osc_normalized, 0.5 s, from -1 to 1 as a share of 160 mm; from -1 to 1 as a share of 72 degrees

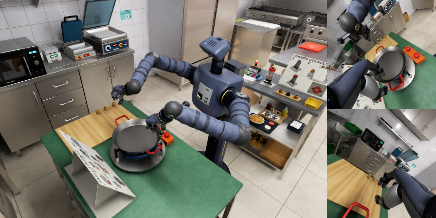R 635 -171 1146, 9 -30 -95, 18 -93 31, 28, tips 15 25 124, 24 68 125, 6 68 125, -10 41 66, -22 39 60. L 564 183 1147, 3 0 -100, -20 98 -1, 28, tips 15 -25 124, 24 -69 125, 6 -68 125, -10 -40 66, -21 -39 60. Base. Camera 925 830 1819, -42 -69 -59, -86 51 2

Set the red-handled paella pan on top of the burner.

[-0.003, -0.001, 0.036, 0.000, 0.000, 0.000, 0.40, 0.000, 0.000, 0.000, 0.000, 0.000, 0.000, 0.000, 0.000, 0.000, 0.000, 0.000, 0.000, 0.000, 0.000, 0.000, -0.003, -0.001, 0.035, 0.000, 0.000, 0.000, 0.41, 0.000, 0.000, 0.000, 0.000, 0.000, 0.000, 0.000, 0.000, 0.000, 0.000, 0.000, 0.000, 0.000, 0.000, 0.000, 0.000, 0.000, 0.000]
